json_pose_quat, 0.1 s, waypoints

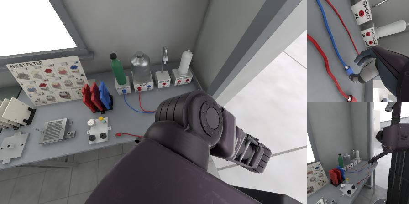R 48 -466 859, -31 -34 -89, 58 -81 11, 32, tips 13 17 104, 20 61 105, 5 61 106, -9 34 56, -18 33 50. Base. Head -61 59. Camera 82 -62 1560, 26 -45 -85, -87 -49 0
{"arm": {"position": [0.048, -0.466, 0.859], "rotation": [0.121, 0.929, 0.284, -0.206], "gripper": 0.032, "thumb": [0.013, 0.017, 0.104], "index": [0.020, 0.061, 0.105], "middle": [0.005, 0.061, 0.106], "ring": [-0.009, 0.034, 0.056], "little": [-0.018, 0.033, 0.050]}, "base": [0.000, 0.000, 0.000], "head": [-1.057, 1.022]}

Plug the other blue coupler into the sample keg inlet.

{"arm": {"position": [0.048, -0.466, 0.834], "rotation": [0.121, 0.929, 0.283, -0.205], "index": [0.020, 0.062, 0.105], "middle": [0.005, 0.062, 0.106], "ring": [-0.009, 0.034, 0.054], "little": [-0.017, 0.033, 0.049]}, "head": [-1.042, 1.013]}
